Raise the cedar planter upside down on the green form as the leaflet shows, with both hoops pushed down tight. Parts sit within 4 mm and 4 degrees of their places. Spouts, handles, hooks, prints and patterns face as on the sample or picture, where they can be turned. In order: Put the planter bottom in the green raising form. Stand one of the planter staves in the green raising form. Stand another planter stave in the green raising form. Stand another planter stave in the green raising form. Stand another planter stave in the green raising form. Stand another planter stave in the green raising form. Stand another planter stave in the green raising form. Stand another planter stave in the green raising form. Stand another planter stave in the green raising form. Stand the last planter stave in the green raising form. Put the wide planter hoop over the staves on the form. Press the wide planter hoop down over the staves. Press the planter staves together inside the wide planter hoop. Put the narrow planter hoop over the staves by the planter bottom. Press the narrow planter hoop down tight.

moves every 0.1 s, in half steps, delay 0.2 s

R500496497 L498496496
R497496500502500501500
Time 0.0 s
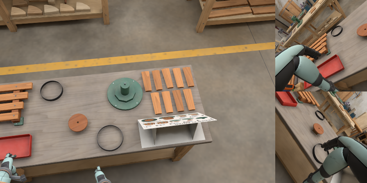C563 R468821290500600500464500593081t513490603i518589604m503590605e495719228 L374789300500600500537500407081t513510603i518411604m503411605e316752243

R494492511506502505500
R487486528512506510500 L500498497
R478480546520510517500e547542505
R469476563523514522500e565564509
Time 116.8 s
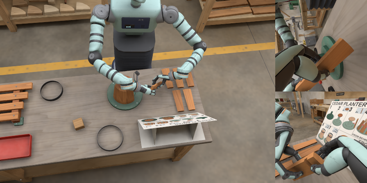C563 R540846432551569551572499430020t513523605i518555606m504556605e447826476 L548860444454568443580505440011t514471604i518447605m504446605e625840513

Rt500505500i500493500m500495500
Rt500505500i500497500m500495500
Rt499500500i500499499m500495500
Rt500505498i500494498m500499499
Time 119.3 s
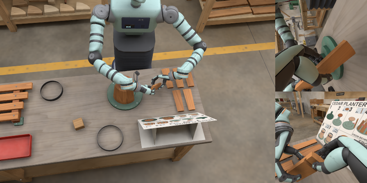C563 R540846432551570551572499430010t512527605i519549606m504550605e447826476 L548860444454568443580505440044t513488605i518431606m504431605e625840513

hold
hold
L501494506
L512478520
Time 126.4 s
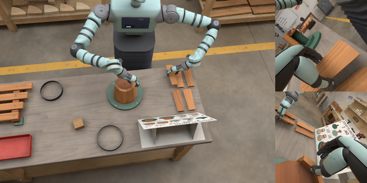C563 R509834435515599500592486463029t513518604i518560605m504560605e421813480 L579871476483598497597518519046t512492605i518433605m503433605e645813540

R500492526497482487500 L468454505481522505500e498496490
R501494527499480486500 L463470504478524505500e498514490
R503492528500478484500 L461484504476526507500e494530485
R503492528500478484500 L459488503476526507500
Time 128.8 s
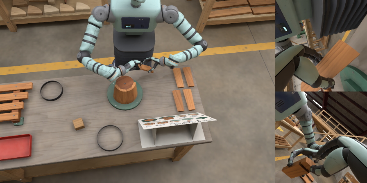C563 R515831466559573535564432535029t513518604i518560605m504560605e427840487 L531853476432561459552501414046t512492605i518433605m503433605e626841516

hold
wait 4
R510510510500502500500
R522524518
R524526517
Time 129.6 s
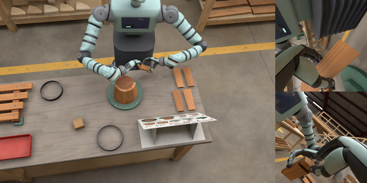C563 R515832466559573535564432536029t513518604i518560605m504560605e427841488 L531853476432561459551500414046t512492605i518433605m503433605e627841516

R521520515500500500500
R510512510
hold
hold
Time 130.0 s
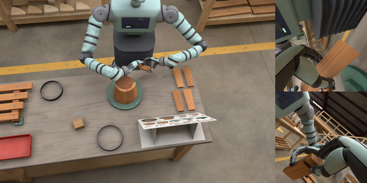C563 R520837469559573535564432535029t513518604i518560605m504560605e430845489 L531853476432561459551500414046t512492605i518433605m503433605e627841516

R499496502t500503500i500497500m500498500
Rt500506500i500495500m500495500
Ri500495500
Rt500505500i500495500m500495500
Rt499504500i500495500m500495500
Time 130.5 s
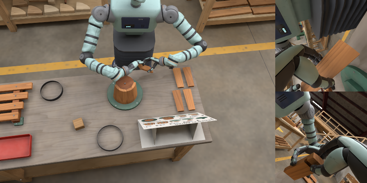C563 R520838469559573535564432535022t513522604i518556605m504557605e430845489 L531853476432561459551500414046t512492605i518433605m503433605e627841516

Rt499504500i500495500m500495500
Rt500504500i500495500m500495500
Rt500499500i500499500m500495500
Rt501506498i500496498m500499499
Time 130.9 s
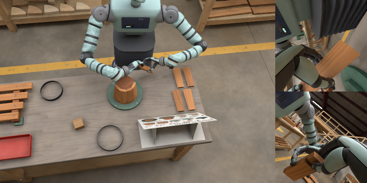C563 R520838469559573535564432535013t513526605i518551606m504552605e430845489 L531853476432561459551500414046t513492605i518433605m503433605e627841516

Rt501513496i500493497m500498498
Rt502519493i500490496m500497497
Rt501517494m500496498
Rm500495498
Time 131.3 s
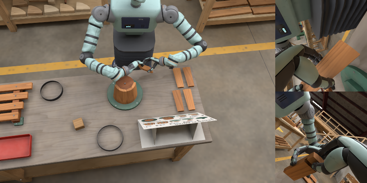C563 R520838469559573535564432535011t513527604i518550605m504551605e430845489 L531853476432561459551500414046t512492605i518433605m503433605e627841516

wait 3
Lt500487499i500508499m500505499
Lt500496500i500503500m500502500
Lt500501500i500499500m500499500
Lt500501500i500499500
Lt500501500i500498500m500498500
Lt500502500i500498500m500497500
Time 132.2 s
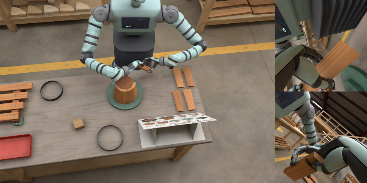C563 R520838469559573535564432535010t513527604i519550605m503551605e430845489 L531853476432561459551500414049t512494605i518432605m503432605e627841516

Lt500505500i500493500m500493500
Lm500493500
Lt501502500
hold
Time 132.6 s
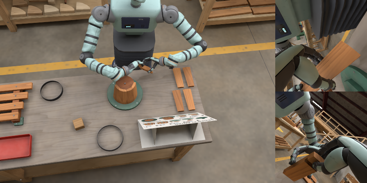C563 R520838469559573535564432535010t513527604i519550605m503551605e430845489 L531853476432561459551500414059t512498605i518426605m503426605e627841516

L502496504
L519480515
L538464523500498500500
L549470509508490496500
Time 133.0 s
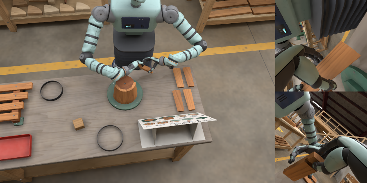C563 R520838469559573535564432535010t513527604i519550605m503551605e430845489 L533851477432561459551500414061t513498605i518424605m503424605e628839518

L551486488516482493500
L545498470520476491500
L540506461523474491500
L538508456523472491500
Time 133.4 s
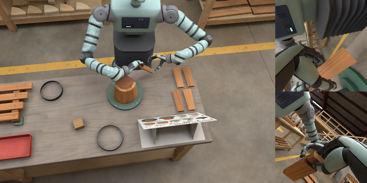C563 R520838470559573535564432535010t513527604i519550605m503551605e430845489 L545848475440568458562506422061t513498605i518424605m503424605e635832523

R499498502 L540508458522472489500
R501496496496502507500 L539508459522472489500
R505494488493504515500 L539508459522472489500
R507494482488506521500 L540510458522472489500
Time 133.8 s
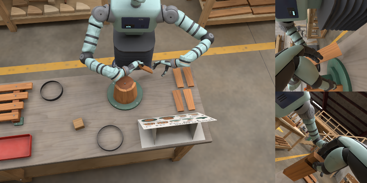C563 R520838469557575534566434535010t513527604i519550605m503551605e430844488 L554851465455580460577513438061t513498605i518424605m503424605e636827522

R506494477485508524500 L540510458522472489500
R506494474486508527500 L540508458522472489500
R504494473484508529500t503515495i498489496 L538508456522472489500
R503494471484510529500 L538508456522472489500
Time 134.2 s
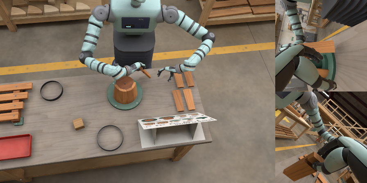C563 R522838463544587524578450537010t513527604i519550605m503551605e431835483 L564854455469589467590516459061t513498605i518424605m503424605e636823519

R501496470486510527500 L540508458522472489500
R497500466486510527500 L540510458522472489500
R491502464487512525500 L538510456522472489500
R481506464490512518500 L538508456523472488500
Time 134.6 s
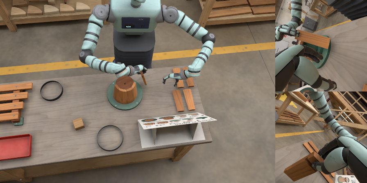C563 R522838455525596511590473535010t514527604i517550605m503550605e433824478 L573857445482596478597514481061t513498605i518424605m503424605e634820513

R474508471492508509500 L538510456521472487500
R481504485496504505500t501516494i500489496 L540514455520472488500
L540518458520474491500
L536530465514482493500
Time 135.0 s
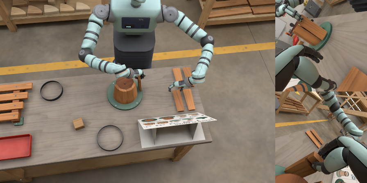C563 R518840448516599505594483530010t514527604i517550605m503550605e433820477 L583861435494600493600506504061t513498605i518424605m503424605e629818506

R497496503 L526538475507490495500e475508474
L512524489
Rt500515495 L503506500
L497498503
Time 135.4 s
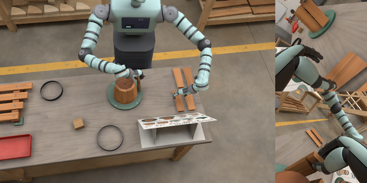C563 R517840448516599505594483530010t513527604i517550605m503550605e432820477 L589868429497600500599502514061t513498605i518424605m503424605e625819501

hold
hold
hold
hold
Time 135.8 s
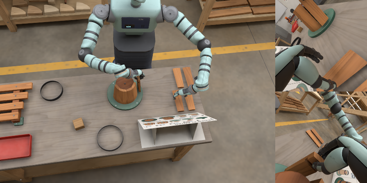C563 R517840448516599505594483530010t513527604i517550605m503550605e432820477 L589868429498600500599502514061t513498605i518424605m503424605e625819501

L496496502
hold
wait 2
R486502499500498503500 L499516504500500497500
R475508495501496506500 L498538506501500496500
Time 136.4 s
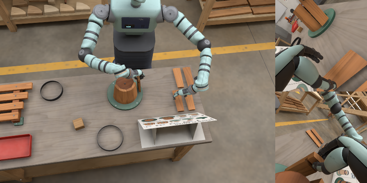C563 R517840448516599505594483530010t513527604i517550605m503550605e432820477 L589868429498600500599502514061t513498605i518424605m503424605e624819501

R477506494499498507500 L498546506502500494500
R483502496 L498544506
R487500497 L497536503500500497500
R488500498 L499526504t500497500i500503500m500503500
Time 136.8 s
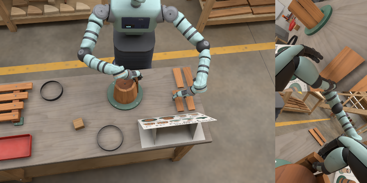C563 R513842447512599505594487532010t513527604i517550605m503550605e431820477 L589877429501600501599499514061t513498605i518424605m503424605e623823501

R490500500501500498500 L499512504t500495500i500505500m500505500
R490500500t500512496i500492497m501497498 Li500505500
R493498499500500497500t500504499i500497499m500499499 L499496502t500495500i500505500m500505500
R494498501501500496500t500499500i500501500m500501500 Lt500496500i500505500m500505500
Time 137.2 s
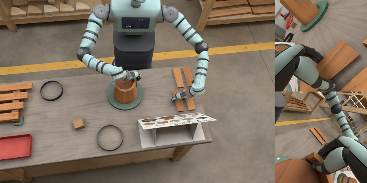C563 R511842446513599506594486532010t512527604i517550605m503550605e430820478 L589882430502600501599498514055t513495605i518428605m503427605e622825501

Rt500499500i500501500 Lt499500500i500501500m500505500
R497498500t500499500i500502500m500502500 Lt500501500m500502500
R499498502t500498500i500502500m500503500 Lt500493500i500504500
R497494503t500494500i500506500m500506500 Lt501486499i500508499m500503499
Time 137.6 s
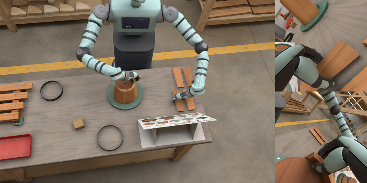C563 R510843446514599507594484532014t512525604i517552605m503552605e429821478 L589882430502600501599498514050t513494605i518431605m503432606e622825501

R496480502t500493500i500507500m500507501 Lt501481498i499511499m500504499
R494464501t500495500 L497494503t501483498m500505499
R494460501 L497482503t501484498i499512499m500508499
R493464499 L499470502t500487498i500513498m500508499
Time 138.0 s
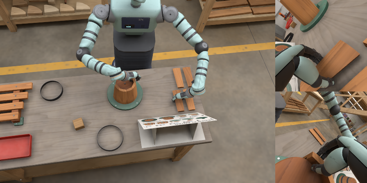C563 R510840446514599507594484532026t512520604i517558605m503558605e429818478 L589882430502600501599498514041t513487604i518434605m503433605e622825501

R494476501m500501500 L499468502t500489498i500513498m500507499
L497470503
L497480503t501488498
hold
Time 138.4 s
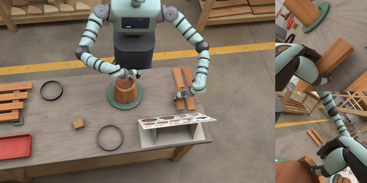C563 R509834445514599507594484532029t512518604i517560605m503560605e429816477 L589877430502600501599498514030t513481604i518439605m503439605e623822501

hold
R502496504500510503500 L496468505498500499500
R506494502505520507500 L491440508494502501500
R507492504505526509500 L472436521486510504500
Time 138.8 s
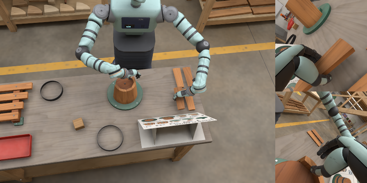C563 R509834445514599507594485531029t512518604i517560605m503560605e428815477 L589875430502600501599498514030t513482604i518439605m503439605e624821501

R510492503507530511500 L455448533479518506500
R512494502508532512500 L447466539476522507500
R512494502508532512500e501474496 L443480541474522507500e518506528
R512494502508532509500e503472497 L441486540472522508500e517508527
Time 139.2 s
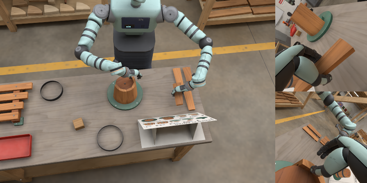C563 R512833445508599510599491510029t512518604i517560605m503560605e428811477 L582863434499599488600502505030t513482604i518439605m503439605e630818507

R512494502508532509500 L444488540472522508500
R512494502510532510500 L444486540472522508500
R512494502510532510500 L443488541472524508500
R512492502510532510500 L444488540472524508500
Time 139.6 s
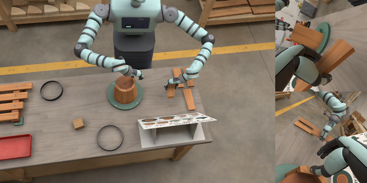C563 R514833445503599515599500484029t512518604i517560605m503560605e429805476 L569860442490594469599507487030t513482604i518439605m503439605e634820514

R512494502511534509500 L444488540472522508500
R512496502509534508500 L444488540472522508500
R510496500509532508500 L444488540474522507500
R509494502511532509500 L445488538474522507500
